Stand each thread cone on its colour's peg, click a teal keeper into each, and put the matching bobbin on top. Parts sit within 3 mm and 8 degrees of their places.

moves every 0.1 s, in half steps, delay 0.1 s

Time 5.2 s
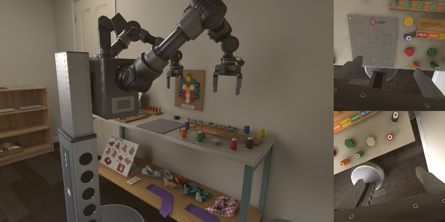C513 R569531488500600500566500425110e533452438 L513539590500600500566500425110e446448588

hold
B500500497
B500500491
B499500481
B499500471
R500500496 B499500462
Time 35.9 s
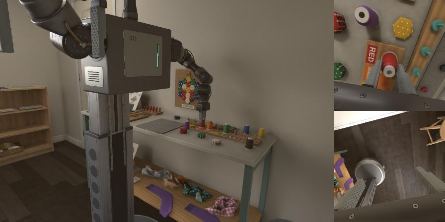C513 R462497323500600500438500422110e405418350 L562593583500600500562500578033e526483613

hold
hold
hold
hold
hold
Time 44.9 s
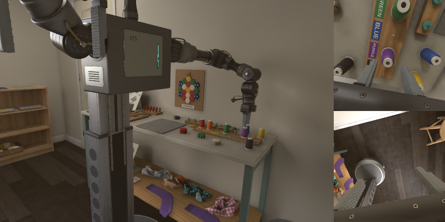C513 R462497323500600500438500422110e406418350 L618582539500600500562500578050e580488577

L534502570
L544526590
L548532597e498502501
L542528586e508502494
L535520568
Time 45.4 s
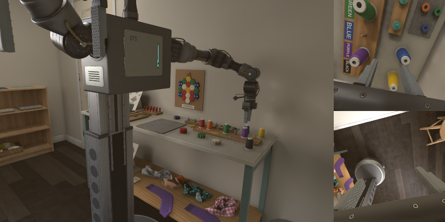C513 R462497323500600500438500422110e405418350 L628584558500600500562500578050e578487580

L520512539
hold
L501500502
hold
hold
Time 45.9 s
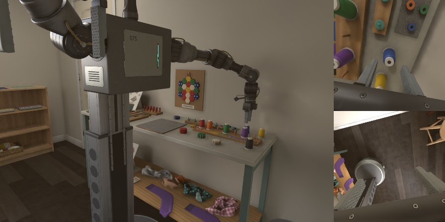C513 R462497323500600500438500422110e405418350 L631586565500600500562500578050e579488579

L500522500
L499544498
L497556499
L500550500
L501532502
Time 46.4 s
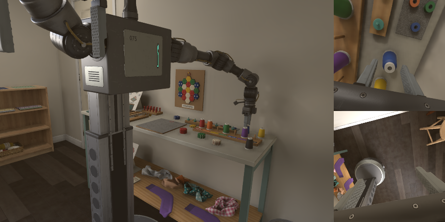C513 R462497323500600500438500422110e405418350 L631594565500600500562500578050e581491577

hold
hold
L497498499500500500479
hold
hold
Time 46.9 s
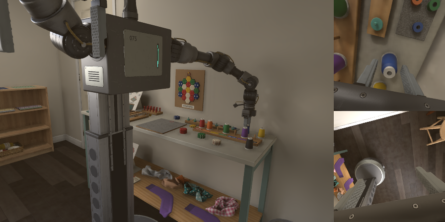C513 R462497323500600500438500422110e405418350 L631597565500600500562500578049e581492575

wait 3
L500500500500500500495
hold
hold
L499474498500500500492
L495446496
L479426486
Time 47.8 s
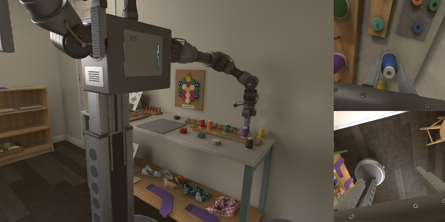C513 R462497323500600500438500422110e405418350 L631596564500600500562500578033e581492576

L459428474
L439446457
L427468446
L420486442
L420496442
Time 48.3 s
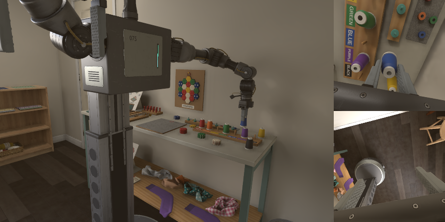C513 R462497323500600500438500422110e406418350 L620581557501600500562499578033e574485585

L435504453
L453510466
L476508483
L490504494
hold
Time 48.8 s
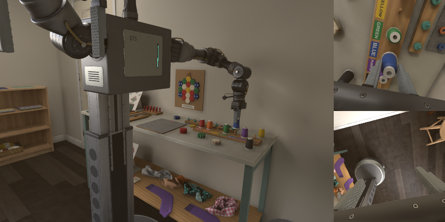C513 R462497323500600500438500422110e406418350 L607582546500600500562500578033e572485587

hold
hold
L498510501
L499522503
L499534503
L500536500
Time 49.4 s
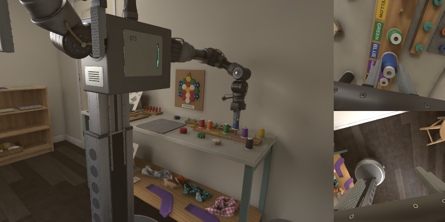C513 R462497323500600500438500422110e405418350 L606584547500600500562500578033e572485587

L499540498
L500538500
L498526501
hold
hold
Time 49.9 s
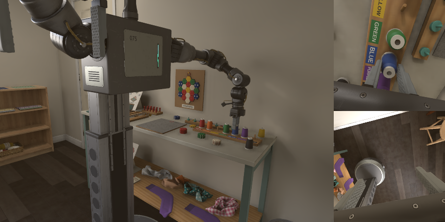C513 R462497323500600500438500422110e405418350 L606593547500600500562500578033e574488585

hold
L500500500500500500513
hold
hold
hold
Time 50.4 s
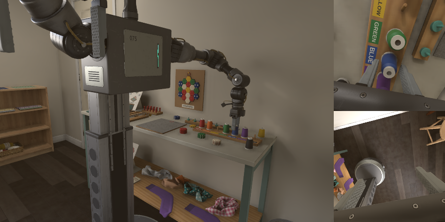C513 R462497323500600500438500422110e405418350 L606593547500600500562500578046e574488585

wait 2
L500472500500500500505
L502446499
L516436501
L532450501
L563476504
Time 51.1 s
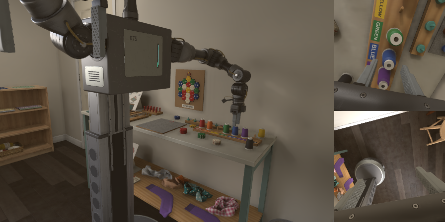C513 R462497323500600500438500422110e406418350 L607585547500600500562500578051e573486587

L589500501
L606514504e550510440
L612516503
L610512504
L606512504
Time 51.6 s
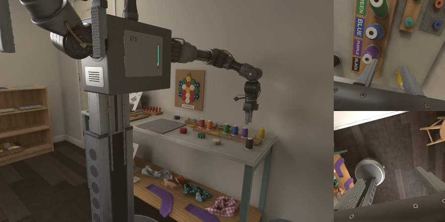C513 R462497323500600500438500422110e405418350 L628584548499600500562501578051e582487576

L592510504
L574510504
L544508502
L519504502
hold
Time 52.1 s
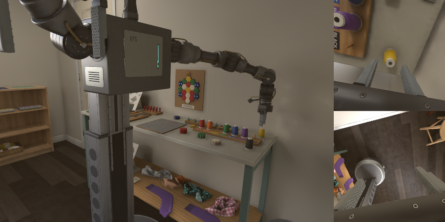C513 R462497322500600500438500422110e405418350 L648586548499600500562501578051e592492555

hold
hold
L500522500
L498542501
L498554501
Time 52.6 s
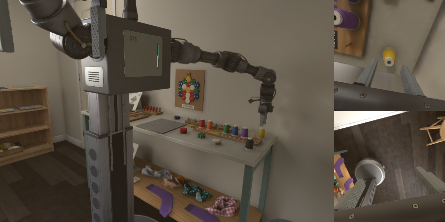C513 R462497323500600500438500422110e406418350 L648588549500600500562500578051e593493554

L499548503
L500532500
hold
hold
L498498501500500500479
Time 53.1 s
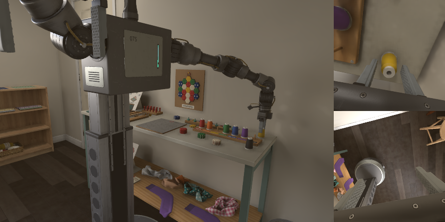C513 R462497323500600500438500422110e406418350 L648597549500600500562500578051e593499550

hold
hold
hold
L500500500500500500495
hold
hold
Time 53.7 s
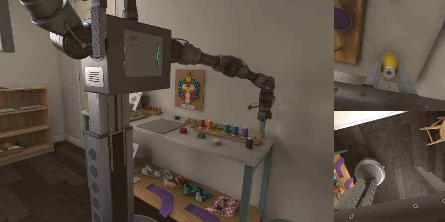C513 R462497323500600500438500422110e406418350 L648597549500600500562500578033e593499551

L498470501500500500492
L490438503
L469414509
L440412515
L414428522
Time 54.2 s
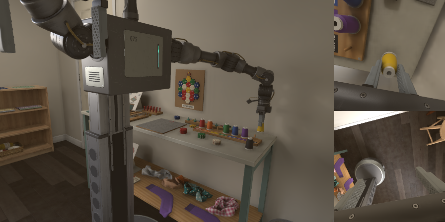C513 R462497322500600500438500422110e406418350 L645585550500600500562500578032e591492559

L398450526
L389470528
L389480528
L384486528
L382488529
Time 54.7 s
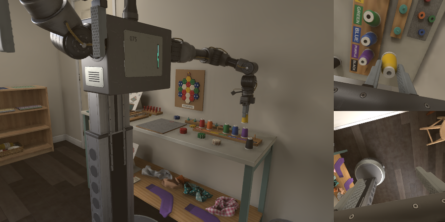C513 R462497323500600500438500422110e406418350 L620575556501600500562499578032e575484585

L382488529
L384490528
L388506527
Re499500498 L398524526e432494542
L426544518
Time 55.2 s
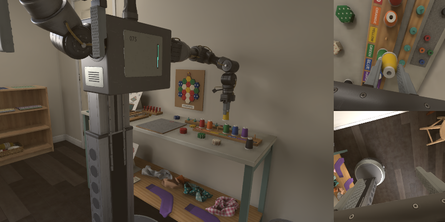C513 R462497323500600500438500422110e406418350 L592574563500600500562499578032e555481601

L456554511
L482540505
hold
L500502500
hold
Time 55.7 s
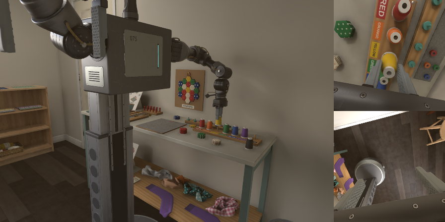C513 R462497323500600500438500422110e405418350 L584582565500600500562500578032e551481604

hold
hold
L498510501
L496520502
L496530502
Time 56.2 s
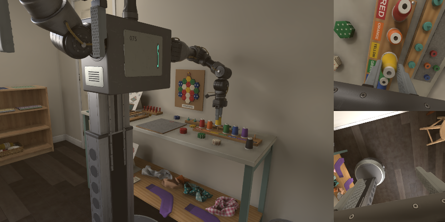C513 R462497323500600500438500422110e405418350 L584583565500600500562500578032e551481604

L498536501
L500540500
L500538500
L500524500
L500510500
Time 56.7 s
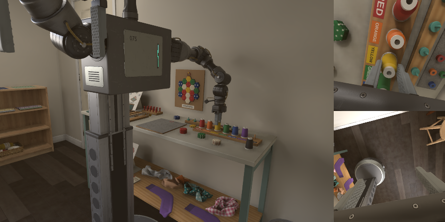C513 R462497323500600500438500422110e405418350 L584592565500600500562500578032e555482601

hold
hold
L500500500500500500514
L500500500
hold
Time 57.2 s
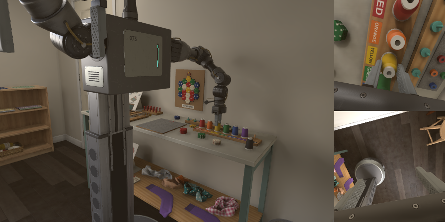C513 R462497323500600500438500422110e405418350 L584593565500600500562500578036e555482601

hold
hold
hold
L500470500500498500504
L501442497500496500500e469494518
L508434480500492500500e481498512
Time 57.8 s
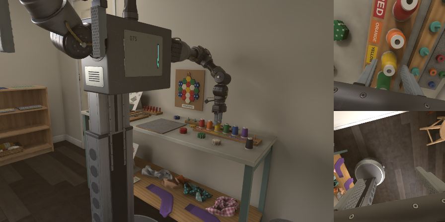C513 R462497323500600500438500422110e405418350 L584590565500600500561500579050e555482601

L516452460500486500500
L529476431500482500500
L543494408500478500500
L549504394500478500500
L549506391500476500500
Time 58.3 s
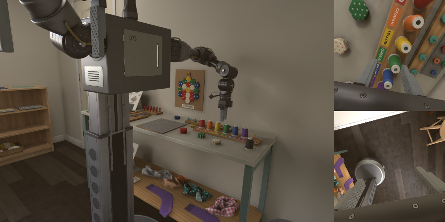C513 R462497323500600500438500422110e405418349 L590581551500600500550500587050e560483598

L545504391500476500500
L544504394500476500500
L546504393500476500500
L548506392500476500500
L548504392500476500500e563504400
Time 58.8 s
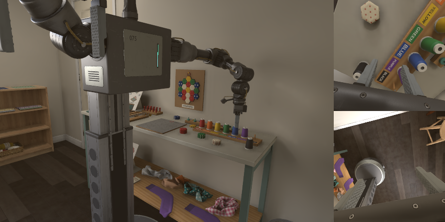C513 R462497323500600500438500422110e405418350 L602583524500600500531500595050e581486577

L545506396500476500500e553506403
L538512413500480500500e540508416
L524520438500486500500
L513516469500492500500
L505506488499496498500
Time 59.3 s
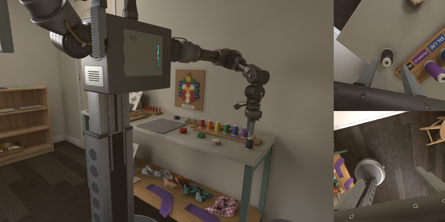C513 R462497322500600500438500422110e405418349 L611586504499600500515500599050e593489555

L502500499
hold
hold
L500522500
L502542499
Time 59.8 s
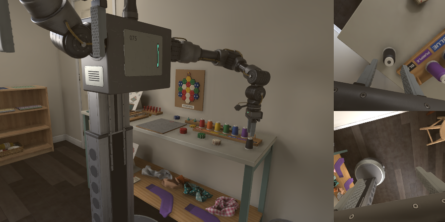C513 R462497323500600500438500422110e405418349 L611586503500600500514500599050e593490554

L500556500
L500550500
L499532503
L500512500
hold
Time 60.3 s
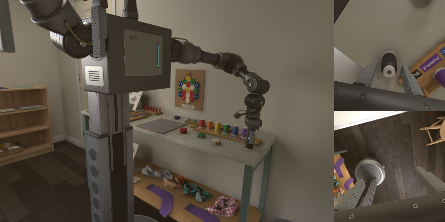C513 R462497323500600500438500422110e405418349 L611597503500600500514500599050e593495551

L500500500500500500479
hold
hold
hold
hold
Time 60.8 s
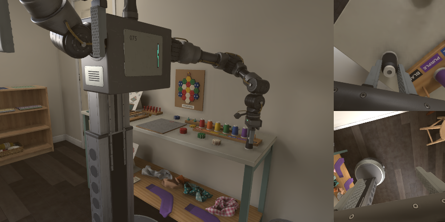C513 R462497323500600500438500422110e405418349 L611597503500600500514500599033e593495551

hold
L501474502500496500492
L504448507500490500500
L516430523500484500500
L529430543500480500500
L544446563500476500500
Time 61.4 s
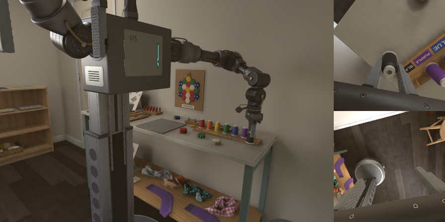C513 R462497322500600500438500422110e405418349 L613587506500600500507500600033e593491555

L555464575500476500500
L557482581500478500500
L556492577500480500500
L545504565502482499500
L532510544502486499500
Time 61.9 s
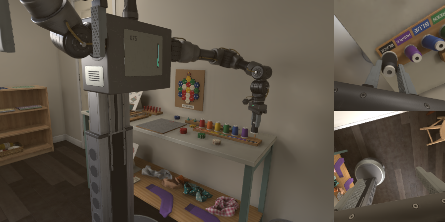C513 R462497323500600500438500422110e405418349 L626581524500600499488501599033e589487564

L516510523e500496500
L506504508
L501500502500500500500
hold
hold
L500516500
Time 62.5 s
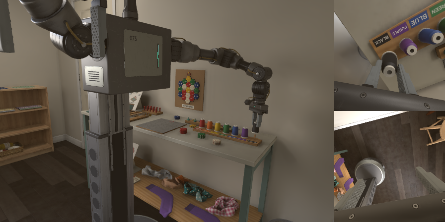C513 R462497323500600500438500422110e405418350 L629582528500600500483500599033e588487565

L502534499
L502552499
L500556500
L498540501
hold
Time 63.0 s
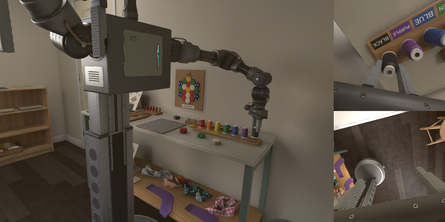C513 R462497323500600500438500422110e405418350 L629591528500600500484500599033e590491562

hold
hold
hold
L500500500500500500514
hold
hold
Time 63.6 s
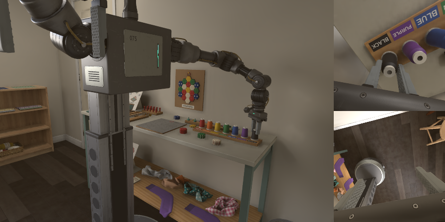C513 R462497323500600500438500422110e405418350 L629593528500600500484500599033e590492562

hold
hold
hold
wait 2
L500466500500496500474
L499434503500490500500
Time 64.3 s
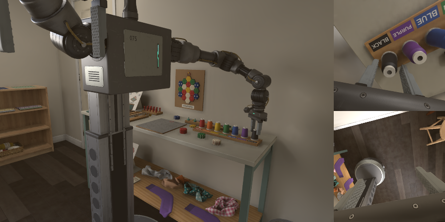C513 R462497323500600500438500422110e405418350 L629593528500600500483500599047e590492562

L490420512500482500500
L475432526500476500500
L455462548500470500500
L440492567500466500500
L426510583501464502500
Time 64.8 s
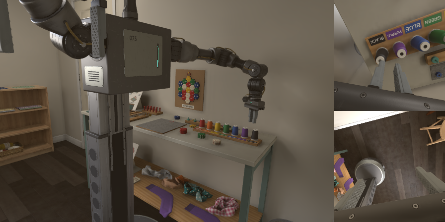C513 R462497322500600500438500422110e405418350 L623578534501600500465500594021e585486571

L422514588498462501500
L419514591498460501500
L418514590500460500500
L417512588500460500500
Re498500501 L420512589500460500500e415488566
